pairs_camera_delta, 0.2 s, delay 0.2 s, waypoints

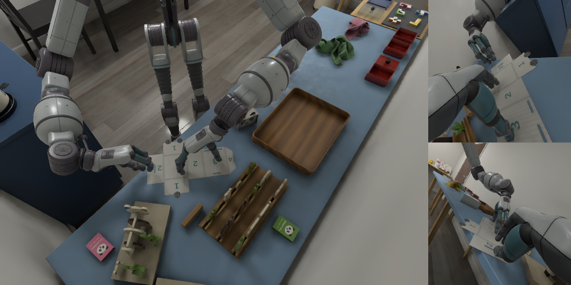R -251 85 886, 54 43 72, 84 -36 -41, 13, tips 21 41 153, 30 74 155, 6 75 155. L -52 75 912, 5 73 68, 96 -23 18, 119, tips 21 14 152, 30 -130 154, 6 -130 155. Base. Camera 1631, 0 -56 -83

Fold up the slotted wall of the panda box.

R: position x=+0 y=+13 z=+17 rotation rx=+0.0 ry=-0.3 rz=+0.2 grip=+1 thumb thumb_x=+0 thumb_y=+0 thumb_z=+0 index index_x=+0 index_y=+0 index_z=+0 middle middle_x=+0 middle_y=+0 middle_z=+0 | L: position x=+0 y=+9 z=+13 thumb thumb_x=+0 thumb_y=+0 thumb_z=+1 index index_x=+0 index_y=+0 index_z=+0 middle middle_x=+0 middle_y=+0 middle_z=+0 | base forward=+0 left=+0 turn_left=+0.0
